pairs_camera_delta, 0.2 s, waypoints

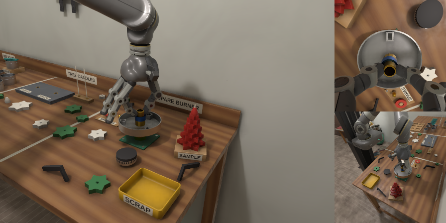R -87 -7 764, -5 90 43, -88 16 -44, 17, tips 0 -22 175, 30 107 170, 0 18 177, -30 106 171. Camera 1239, 5 -90 -43

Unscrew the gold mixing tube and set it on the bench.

position x=+1 y=-1 z=-1 rotation rx=+1.4 ry=-23.7 rz=-11.8 grip=-15 thumb thumb_x=+0 thumb_y=+30 thumb_z=-14 index index_x=+0 index_y=-8 index_z=+5 middle middle_x=+0 middle_y=-43 middle_z=-25 ring ring_x=+0 ring_y=-7 ring_z=+4
